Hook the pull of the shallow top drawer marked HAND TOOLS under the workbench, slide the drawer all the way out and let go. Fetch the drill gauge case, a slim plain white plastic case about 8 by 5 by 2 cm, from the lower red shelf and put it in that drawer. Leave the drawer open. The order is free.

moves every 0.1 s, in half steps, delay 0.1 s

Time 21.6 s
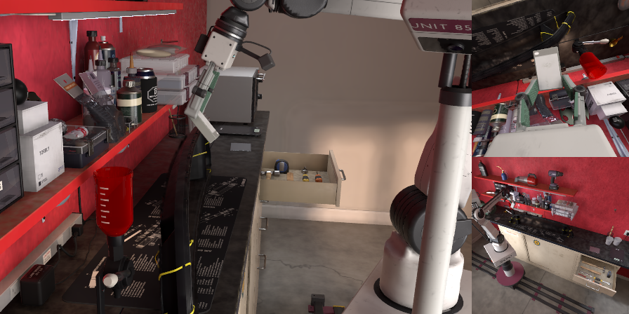C516 R482548517461592498486492401050e634498524

B511475469
B515469462
B519464456
B523459450
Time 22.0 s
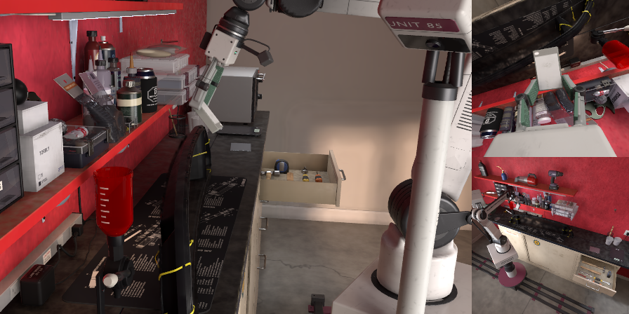C516 R484548547461592502475492404050e636498537

B528454444
B533451439
B537449434
B542447431
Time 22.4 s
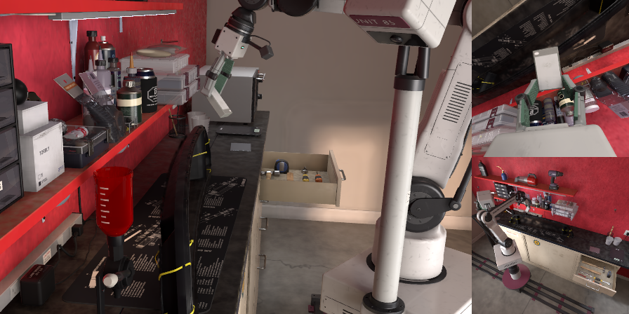C516 R490548594462592509458492410050e638498557

B547447429
B551448427
B554450426
B557453426
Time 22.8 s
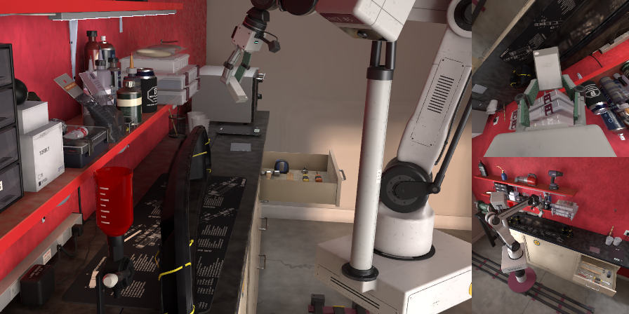C516 R502548643465592516442492419050e640498577

B559457427
B559462429
B558466432
B556471436
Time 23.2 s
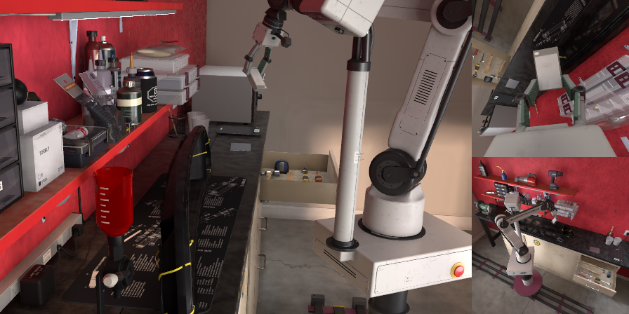C516 R519548697469592523426491433050e641498603

B553476440
B549481444
B544485450
B538488456
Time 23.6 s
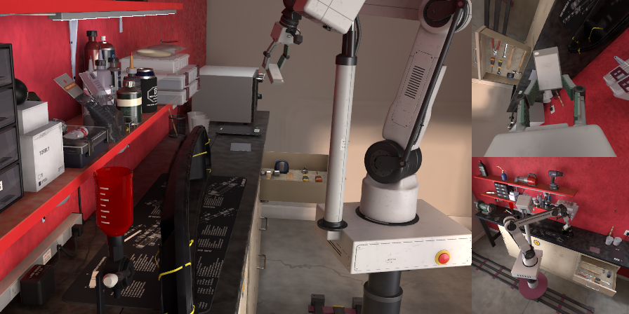C516 R537548738473592528416491447050e642498625

B532491463
B526494471
B520496478
B513498486
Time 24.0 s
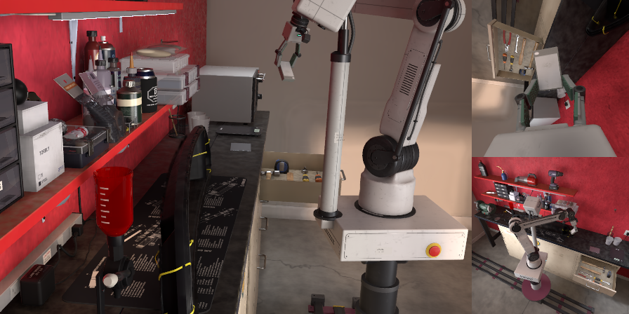C516 R549548760476592530411492455050e642498638

hold
hold
hold
hold
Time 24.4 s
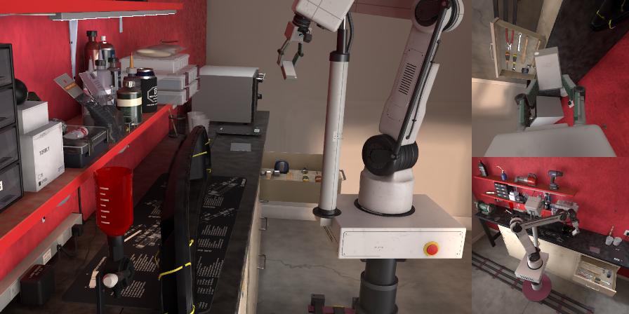C516 R551548763477592531410492457050e642498641

hold
hold
R506512513497506503500
R511526528495514507500
